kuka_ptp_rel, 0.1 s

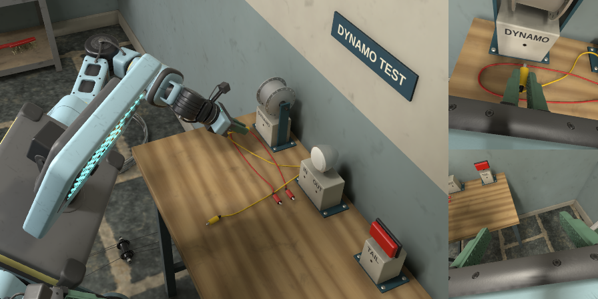R joints 62 99 43 130 -66 85 28, 352 -327 368, 79 24 -56, 37 -92 12, 110. L joints 83 102 -51 133 -136 62 78, 486 510 67, 69 34 -64, 45 -89 1, 12. Torso joints 244. Base. Camera 551 -675 1067, -7 73 -67, 99 10 0

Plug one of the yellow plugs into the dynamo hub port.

L: PTP_REL {A1 -0.03, A2 -0.34, A3 0.18, A4 -0.42, A5 0.09, A6 0.06, A7 -0.33}
L: GRIP(0.0)
